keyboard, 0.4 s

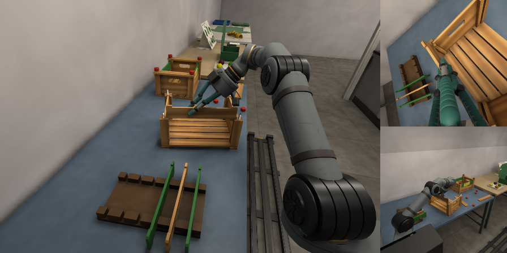R 17 400 695, -68 73 -1, -1 0 100, 13. Base. Camera 1361, 2 56 83, 100 -3 0

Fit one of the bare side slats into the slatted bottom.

> f8 x13
